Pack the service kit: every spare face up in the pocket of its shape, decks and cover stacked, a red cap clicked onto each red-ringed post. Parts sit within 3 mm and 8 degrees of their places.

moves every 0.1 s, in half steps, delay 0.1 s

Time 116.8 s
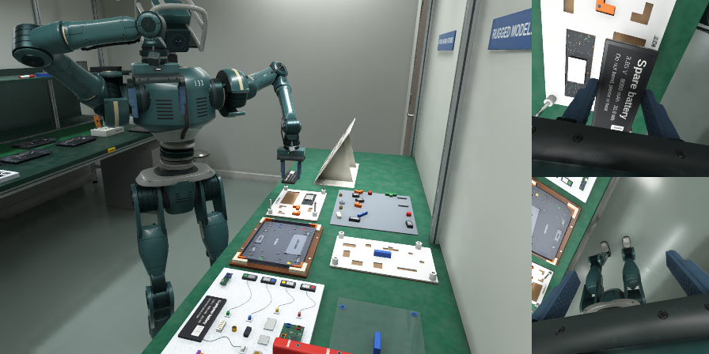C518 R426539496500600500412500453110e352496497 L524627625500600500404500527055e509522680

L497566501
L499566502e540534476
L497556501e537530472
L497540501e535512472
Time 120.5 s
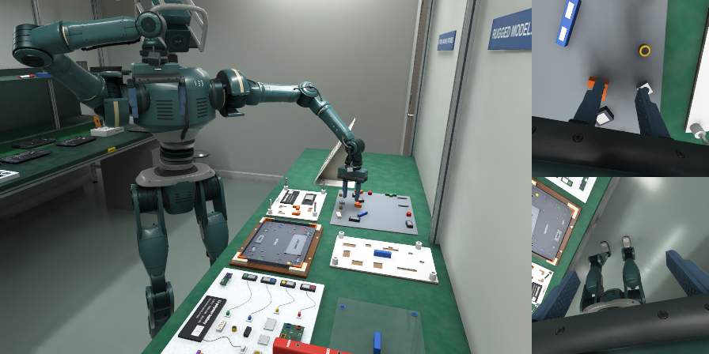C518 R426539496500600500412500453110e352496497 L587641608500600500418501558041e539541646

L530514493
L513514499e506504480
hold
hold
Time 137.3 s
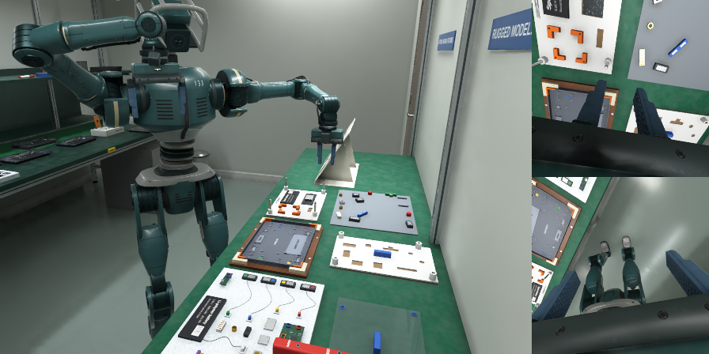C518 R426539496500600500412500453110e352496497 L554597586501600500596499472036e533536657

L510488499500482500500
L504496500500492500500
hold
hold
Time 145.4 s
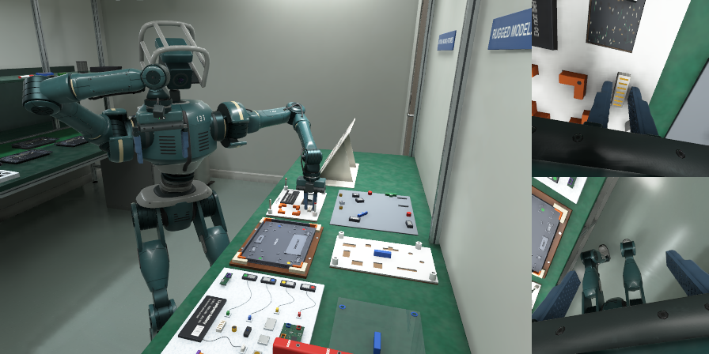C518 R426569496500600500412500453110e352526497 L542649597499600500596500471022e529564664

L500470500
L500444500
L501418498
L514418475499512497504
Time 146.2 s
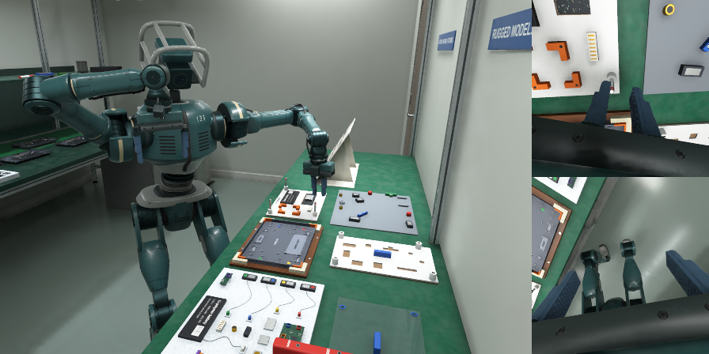C518 R426569496500600500412500453110e352526497 L550628582507600498583493444026e532565658

L560502386503566481500
L561502384504566479500e539514396
L559504383507566478500e529510397
L558504385508562477500e520510396
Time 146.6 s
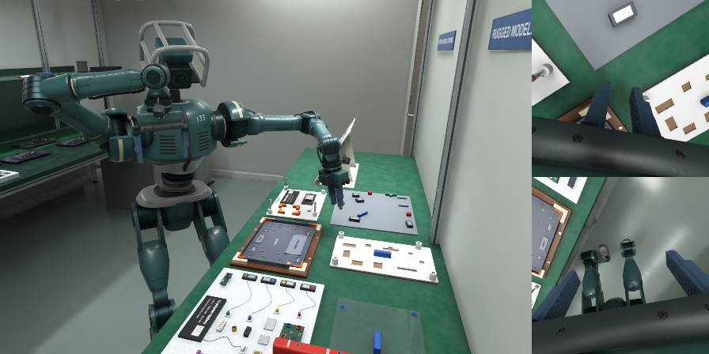C518 R426569496500600500412500453110e352526497 L563628557519598494544486411026e543569637

L558510385510558478500e512510393
L560514386509554479500e504510391
L560520386510550480500e495512387
L555524393509542482500
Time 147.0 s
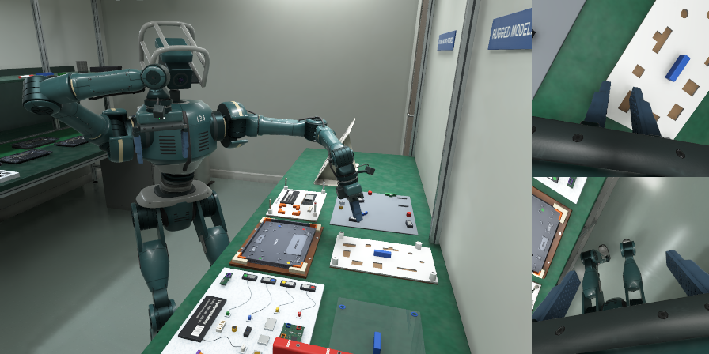C518 R426569496500600500412500453110e352526497 L577630532531595491501490400026e546571613

L550528401508536484500
L544530414509528487500
L537526431507522490500
L526524453503514492500
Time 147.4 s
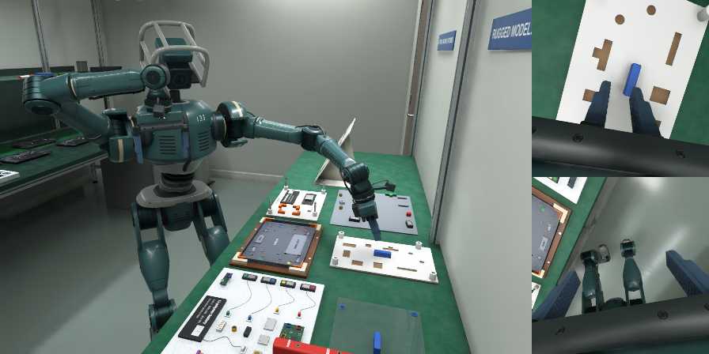C518 R426569496500600500412500453110e352526497 L587636512537592490476499403026e541575589

L514524475500508496500
L507520493
L504508498499500497500
hold
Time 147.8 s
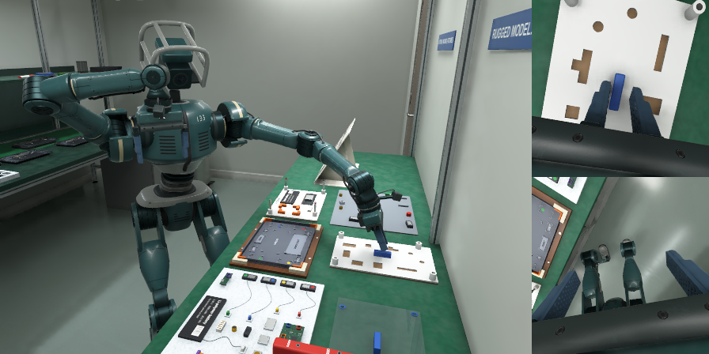C518 R426569496500600500412500453110e352526497 L590640507539591489470501405026e536578580

L500500500
hold
L502504501
L503508502
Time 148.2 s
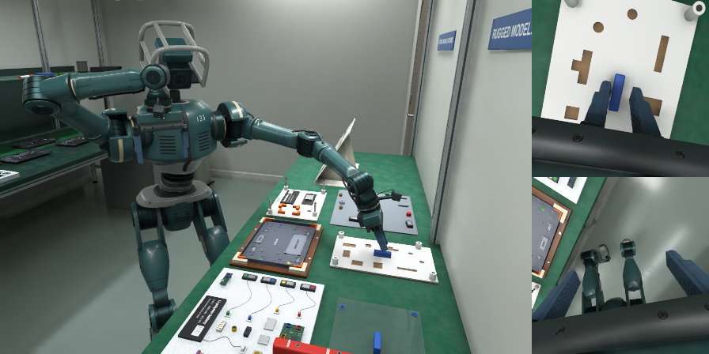C518 R426569496500600500412500453110e352526497 L590640507540591489471501404026e536578580

L504512505
L502516504
L502520501
L498520499
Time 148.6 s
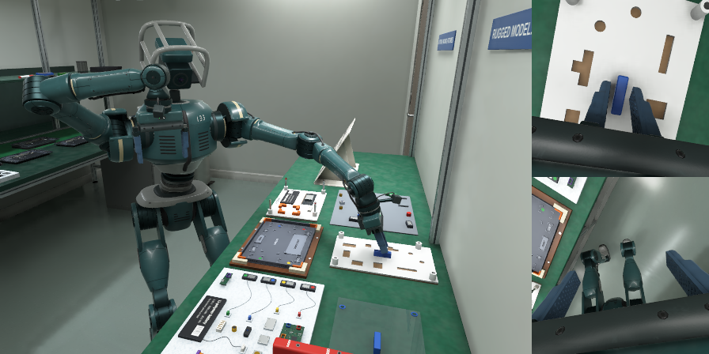C518 R426569496500600500412500453110e352526497 L591643508540591489471501404026e536579580

L498516499499500502500
L500512500
L502508501
hold
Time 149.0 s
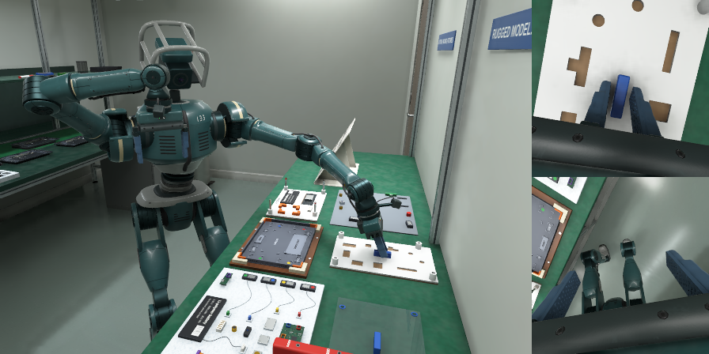C518 R426569496500600500412500453110e352526497 L591646507539591488471500404026e535581579

hold
L498500499500500500474
hold
L500502500
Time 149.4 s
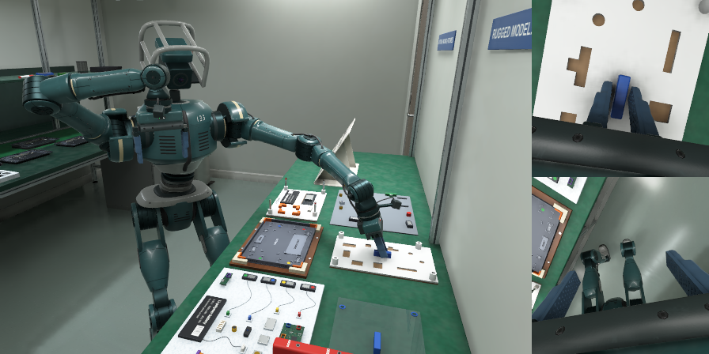C518 R426569496500600500412500453110e352526497 L591647507539591488471500404018e535581579

hold
hold
hold
L499486502
L500470504502502501500
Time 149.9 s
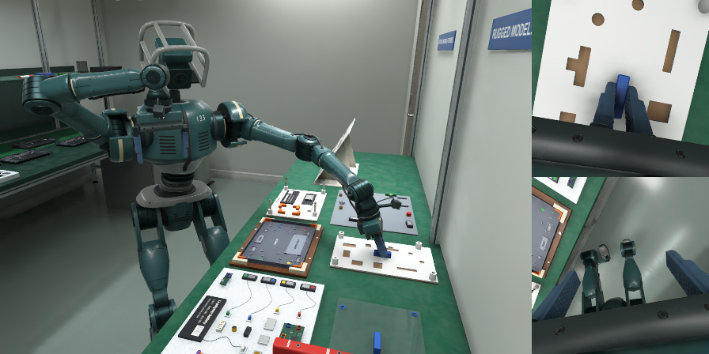C518 R426569496500600500412500453110e352526497 L590647507539591488471500404014e535581579

L492454519502508501500
L478448538503516502500
L470450557504522505500
L463454569504528505500
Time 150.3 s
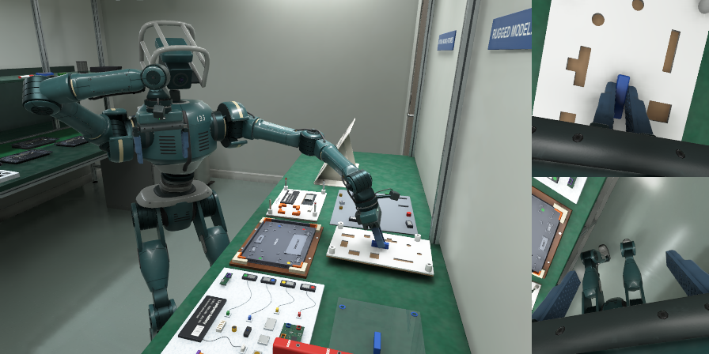C518 R426569496500600500412500453110e352526497 L588639512537592488465502407014e540577587

L460462577504532505500
L458470580506532506500
L457478582506534506500
L455484580503534507500
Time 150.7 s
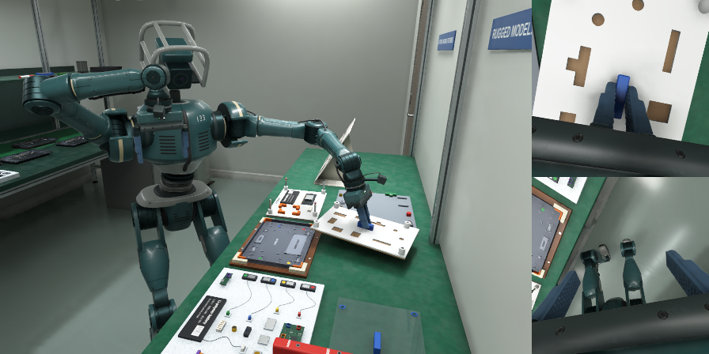C518 R426569496500600500412500453110e352526497 L579632528530594483444503417014e545572609

L454490582501534506500
L456490583502536504500
L456490583502536504500
L455492585500534504500
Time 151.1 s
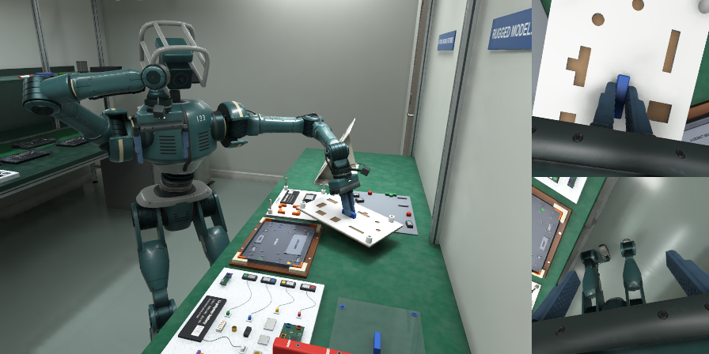C518 R426569496500600500412500453110e352526497 L569630546521595478424502435014e544570631

L455492585498534503500
L456490583499536502500
L456490583499536502500e455486588
L456492583498534503500e447492585
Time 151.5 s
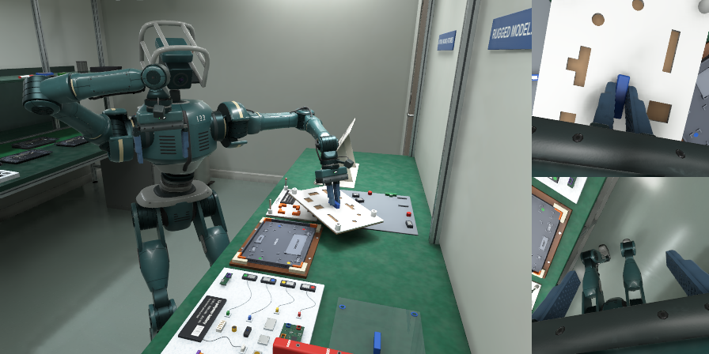C518 R426569496500600500412500453110e352526497 L559629564512595473409500458014e537566652

L456492583496534502500
L455492585496536500500
L455492585496534500500
L456490583494534501500e420496565
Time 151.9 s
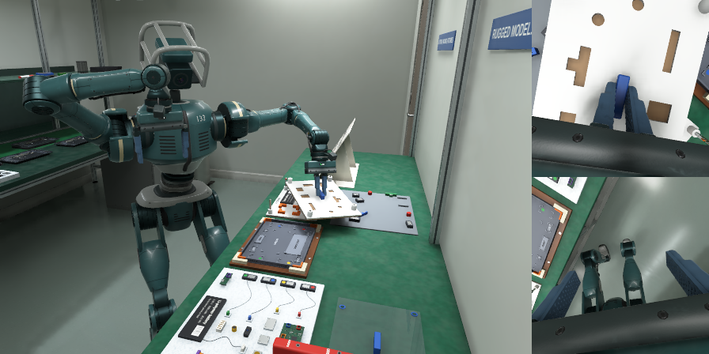C518 R426569496500600500412500453110e352526497 L549628583503595468401498485014e523564670

L456490583494534501500e415500562
L457492582494532498500e409502556
L462492573494528498500e418498542
L466494564496524500500e427504531
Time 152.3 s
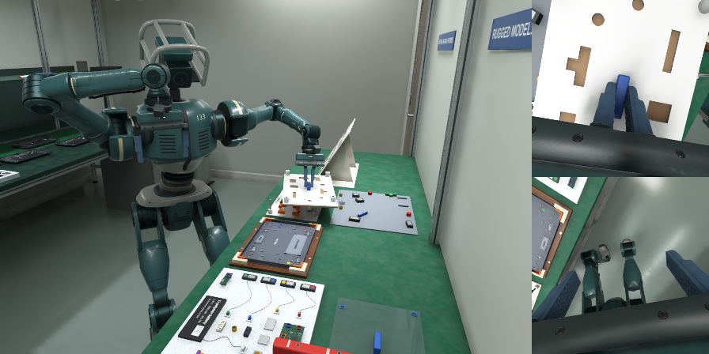C518 R426569496500600500412500453110e352525497 L538626600495593463401498511014e504563684

L474494552496522500500e440504523
L478498541496516500500
L489506524497508501500
L496514509
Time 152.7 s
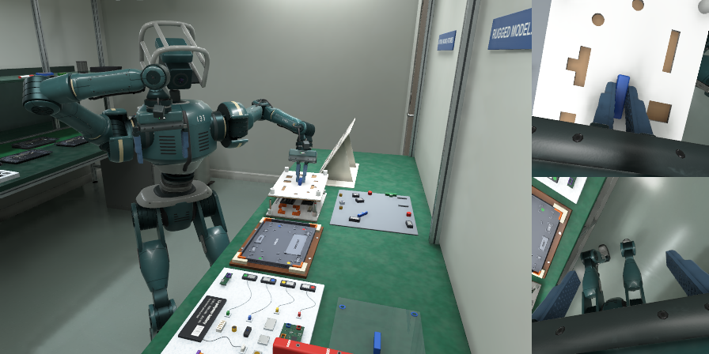C518 R426569496500600500412500453110e352526497 L532626612489591461404500527014e490564689

L501514503
L500508500
L499506502
L499504502
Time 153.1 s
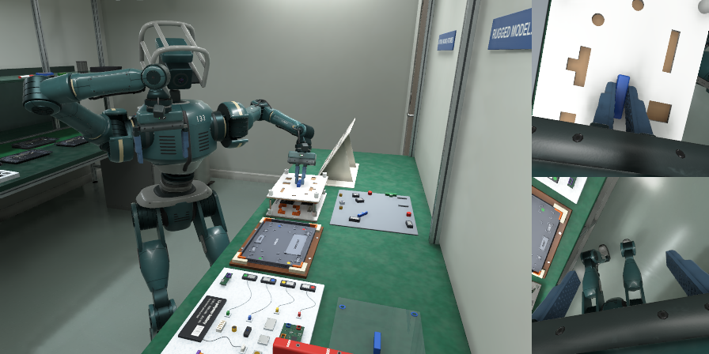C518 R426569496500600500412500453110e352526497 L532629613488591460404500528014e489564690

L500500500
hold
hold
L500500500498502499500
hold
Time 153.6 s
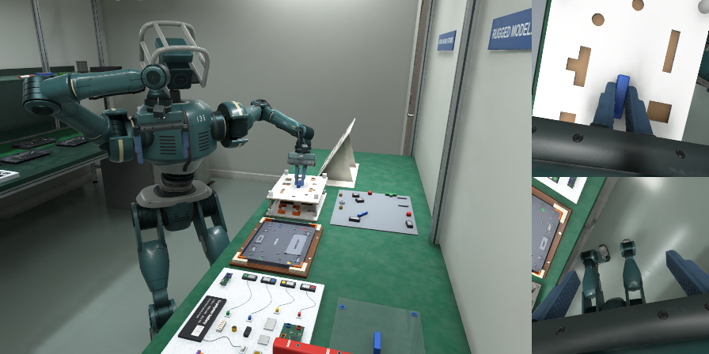C518 R426569496500600500412500453110e352526497 L531629613488591461404500528014e489564690

L500502500
L498502499
L498504499
L499506502
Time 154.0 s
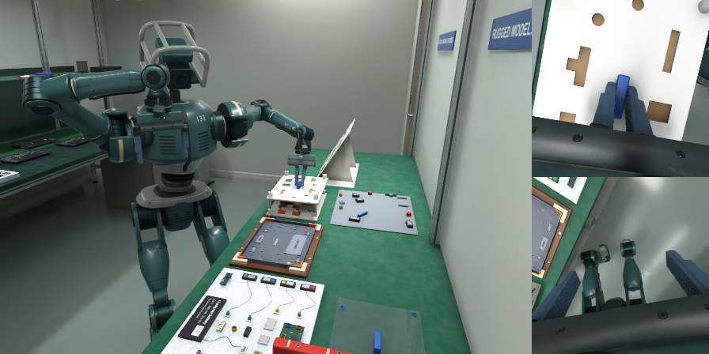C518 R426569496500600500412500453110e352526497 L531630613488591460404500528014e489564690

L499508502
L500508500
L500512500
L500516500
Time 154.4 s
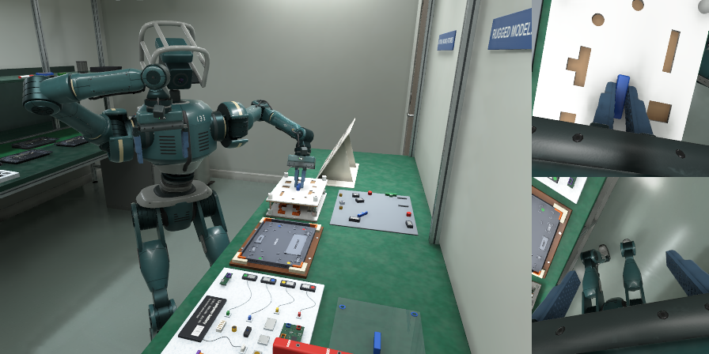C518 R426569496500600500412500453110e352526497 L531632613488591460404500528014e490564690

L500518500e502514501
L500520500e502514501
L502520501e506506499
L499520502
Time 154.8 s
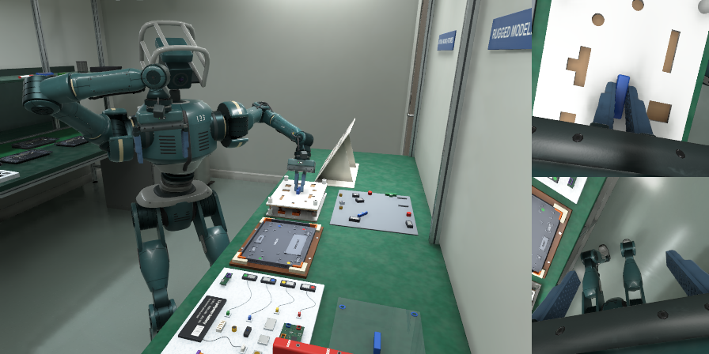C518 R426569496500600500412500453110e352526497 L531637613488591460404500528014e491567689

L499516502
L500512500
L500506500
hold
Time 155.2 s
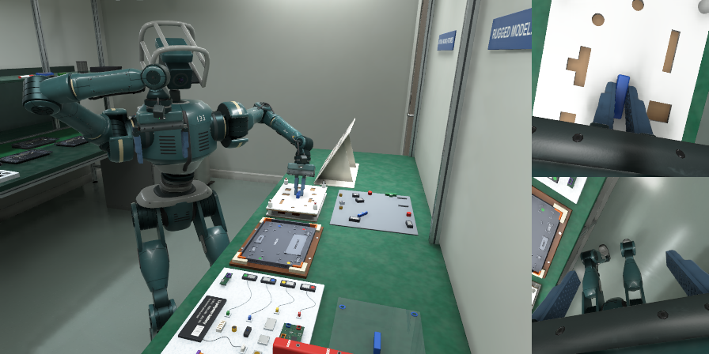C518 R426569496500600500412500453110e352526497 L531641613488591460404500528014e492567689

hold
L500502500500500500512
hold
hold
hold
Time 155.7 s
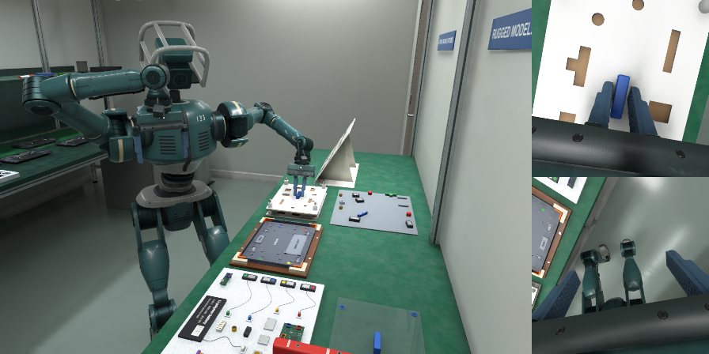C518 R426569496500600500412500453110e352526497 L531642613488591460404500528025e492567689

L500488500
L500470500
L517466492503490499500
L548474474507474500500
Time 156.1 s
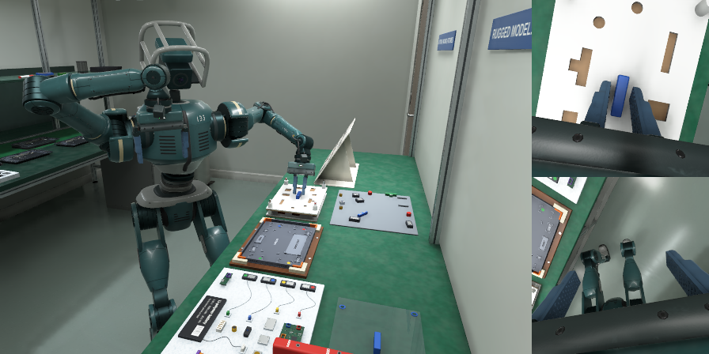C518 R426569496500600500412500453110e352526497 L531639613488591460404500528026e491566689

L578486457509458501527e571500472
L600496448512444500500e589502458
L612498441511438498500e598500444
L610500440508436495500e589502441
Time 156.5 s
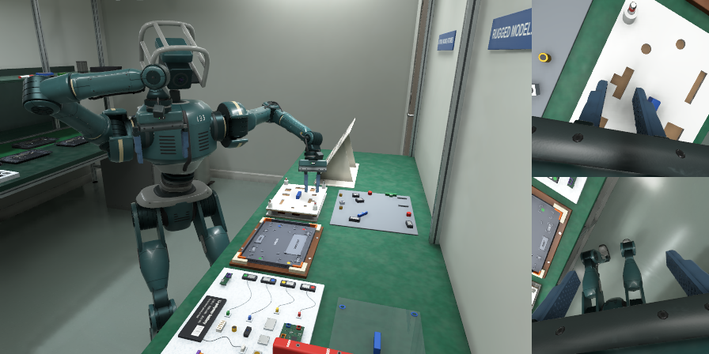C518 R426569496500600500412500453110e352526497 L547635605499594465400498499038e505565683

L613498440504434493500e583504435
L614498442503434492500e579508430
L614500442501436491500
L615502441497438491500
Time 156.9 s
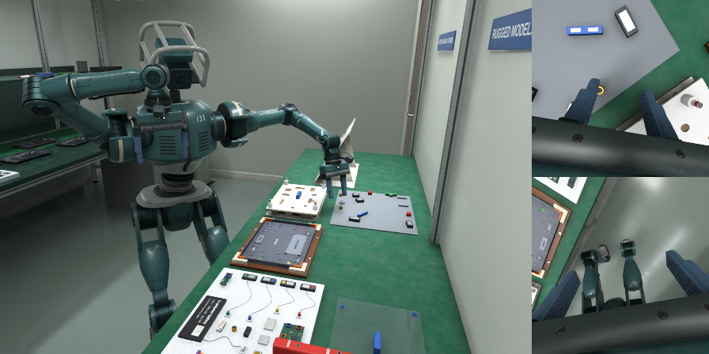C518 R426569496500600500412500453110e352526497 L572634593517595474412502452053e524566669

L612504441495442490500
L611506443493446488500
L611510443492450487500
L611514443492454487500
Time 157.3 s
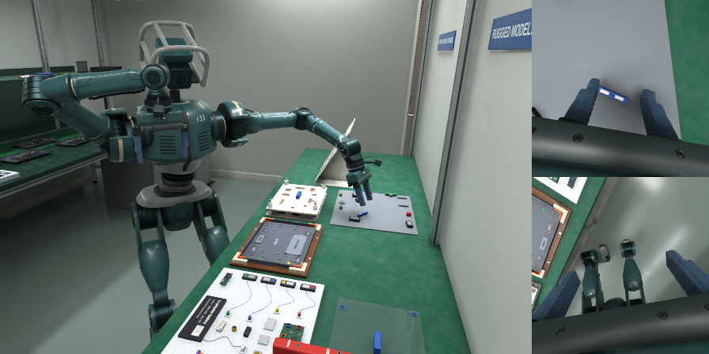C518 R426569496500600500412500453110e352526497 L597635580533593482442505419053e538567650

L605516444490460489500
L596516450492466490500
L585516457494472491500
L568516465495480492500
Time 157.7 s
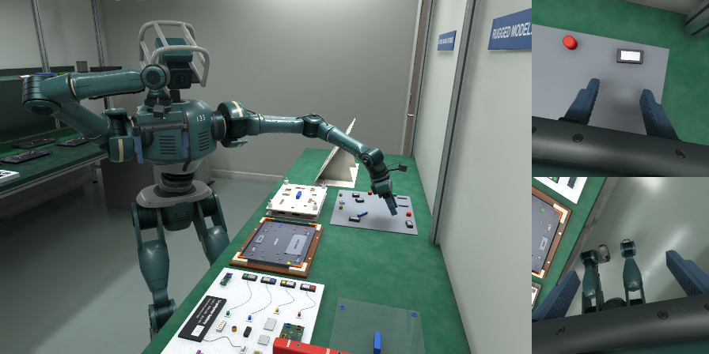C518 R426569496500600500412500453110e352526497 L620638568544589488470502405053e545571626

L549516477495486492500
L527520491
L513518499499498497500
hold
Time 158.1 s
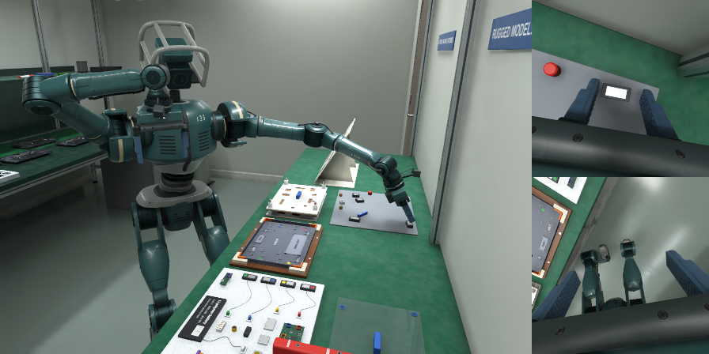C518 R426569496500600500412500453110e352526497 L631642562549587491481500402053e545576610

hold
hold
hold
L501504503
L502510504501498503500
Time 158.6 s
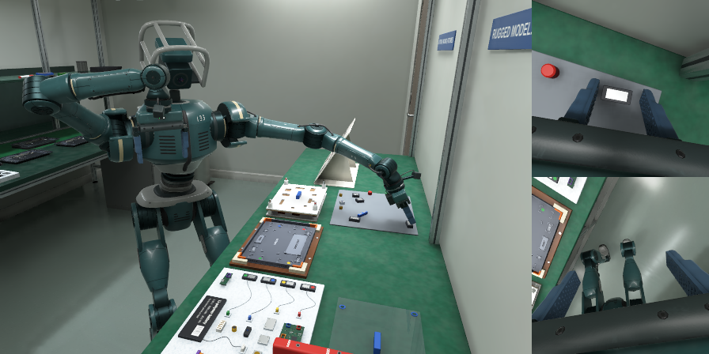C518 R426569496500600500412500453110e352526497 L631643562549586491481500402053e545577609

L502514504
L500514500
L500512500
L500510500
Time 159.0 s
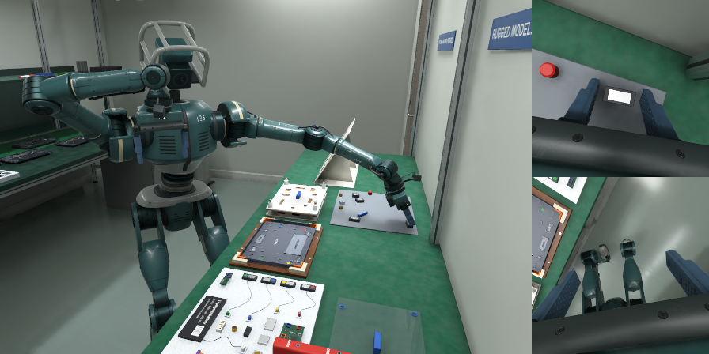C518 R426569496500600500412500453110e352526497 L632645563548587491482500402053e544578607

hold
hold
L500500500500500500460
L500500500500500500460
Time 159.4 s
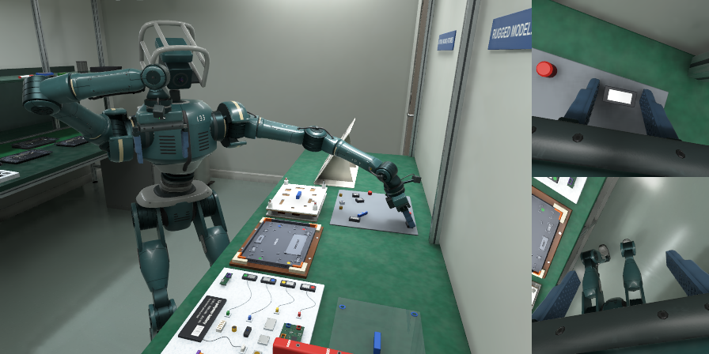C518 R426569496500600500412500453110e352526497 L632646563548587491482500402053e544579607

L500502500500500500460
L500502500500500500460
L500502500500500500490
L500502500500500500490
L500502500500500500490
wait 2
